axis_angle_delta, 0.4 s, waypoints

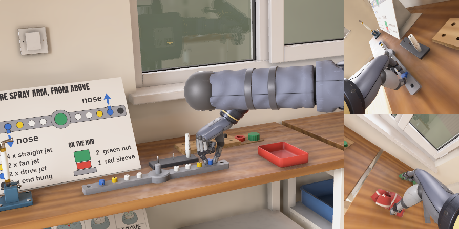R 559 -155 1052, 0 0 -100, 100 0 0, 96, tips 15 -12 123, 21 106 124, 4 106 125, -13 107 122, -28 104 102. L 508 438 831, 0 0 -100, -12 -99 0, 3, tips 15 -33 124, 16 -59 125, 6 -43 72, -10 -40 65, -21 -39 58. Base. Camera -806 761 1314, 96 -16 -24, -18 -98 -6

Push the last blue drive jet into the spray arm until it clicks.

right position: 0.0 0.0 0.0
left position: 0.0 0.0 0.0; rotation: 0.00 0.00 1.00 4.2; gripper: 0.0; thumb: 0.0 -0.6 -0.1; index: 0.0 0.5 -0.1; middle: 0.0 0.0 -0.3; ring: 0.0 0.0 -0.3; little: 0.1 -0.1 -0.2
base: 0.0 0.0 0.0
